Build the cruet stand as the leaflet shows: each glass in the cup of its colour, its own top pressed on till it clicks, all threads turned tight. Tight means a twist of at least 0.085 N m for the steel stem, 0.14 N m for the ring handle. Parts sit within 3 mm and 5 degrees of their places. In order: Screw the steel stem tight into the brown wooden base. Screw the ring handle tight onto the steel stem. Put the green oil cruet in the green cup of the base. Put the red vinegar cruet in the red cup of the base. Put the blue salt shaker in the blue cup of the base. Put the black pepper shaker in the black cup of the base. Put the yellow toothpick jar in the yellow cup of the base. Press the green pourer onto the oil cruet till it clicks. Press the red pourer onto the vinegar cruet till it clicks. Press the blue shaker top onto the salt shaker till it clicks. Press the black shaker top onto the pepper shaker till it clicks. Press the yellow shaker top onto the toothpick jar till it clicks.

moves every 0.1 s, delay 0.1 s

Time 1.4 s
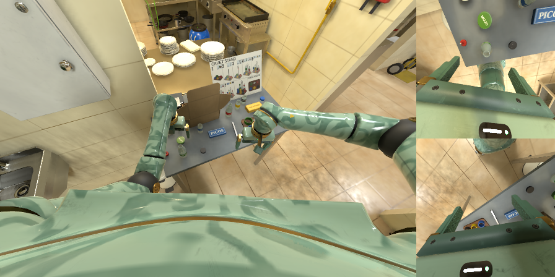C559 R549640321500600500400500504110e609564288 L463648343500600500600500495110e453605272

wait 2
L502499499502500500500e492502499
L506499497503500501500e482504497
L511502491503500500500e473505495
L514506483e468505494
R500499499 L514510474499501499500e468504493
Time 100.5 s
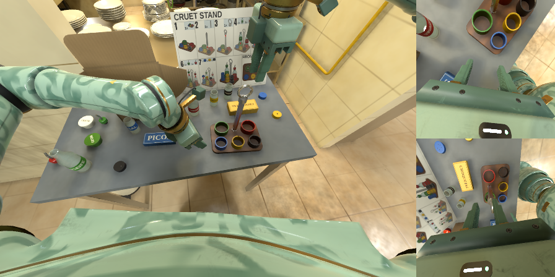C559 R535559335500600500527500404041e596517298 L491595308534592519545502411055e400543303

R525516519501479500500 L436486487498523503500
R516510512501487500500 L437486487498522502491
R508505506501493500500 L437485487498522502500
R502501501 L437485488499523502500
L436485488499523500500
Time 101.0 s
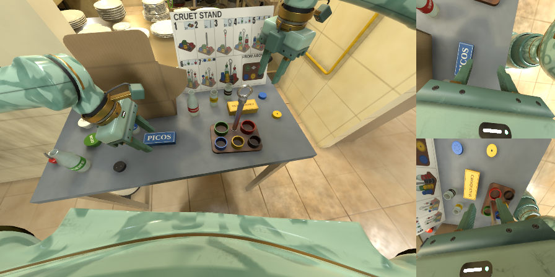C559 R547567345499600500557500418045e600520296 L453586301534594501500501400055e368536265

L436485488498523499500
L436485488498523499500
R500500500 L437486488498523499500
L436485487498523498500
L437487488498522498500
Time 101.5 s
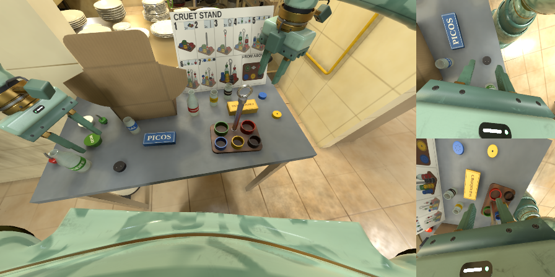C559 R547567345499600500557500418045e600520296 L418578295534593484458500409046e362533240

L443494490498520498500
L453502491499517499500
L472512494499511500500
L489518497
L497514500
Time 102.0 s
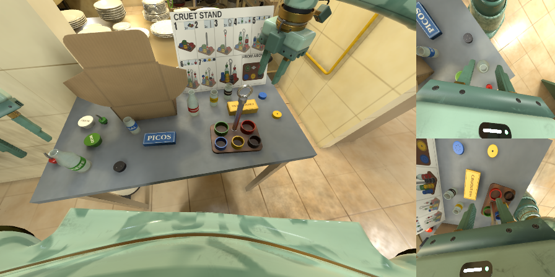C559 R547567345499600500557500418045e600520296 L395579291531591473434500425046e362533235

L499505500
hold
hold
hold
L499510502
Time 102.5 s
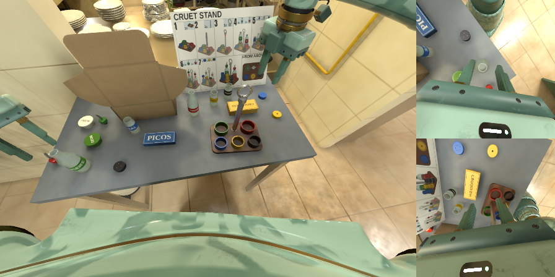C559 R547567345499600500557500418045e600520296 L394581291530591473434500425046e362533235

L499520504
L499522503
L499518501
L500511500
hold
